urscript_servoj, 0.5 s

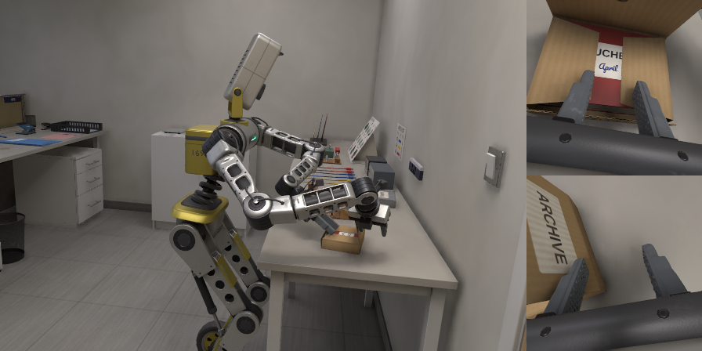R joints 48 43 -27 76 -91 86 -57, 549 -255 884, 22 65 -73, 95 -32 0, 59. L joints 78 -14 -105 90 -156 88 103, 429 -179 848, 80 -17 -57, -20 -98 0, 43. Torso joints 340. Base. Camera 434 -1577 1337, -17 96 -23, 98 19 5
servoj([0.8379, 0.7530, -0.4775, 1.3188, -1.5867, 1.4986, -1.0014]) # right
rq_move(117) # right
servoj([1.3645, -0.2517, -1.8338, 1.5694, -2.7284, 1.5279, 1.7960]) # left
rq_move(155) # left
set_torso([0.340])
set_base([0.000, 0.000, 0.0000])

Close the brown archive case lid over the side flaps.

servoj([0.9458, 0.6764, -0.5581, 1.1885, -1.5729, 1.6473, -1.1143]) # right
rq_move(34) # right
servoj([1.3592, -0.2498, -1.8364, 1.5614, -2.7170, 1.5170, 1.7890]) # left
set_base([0.000, 0.000, -0.0002])
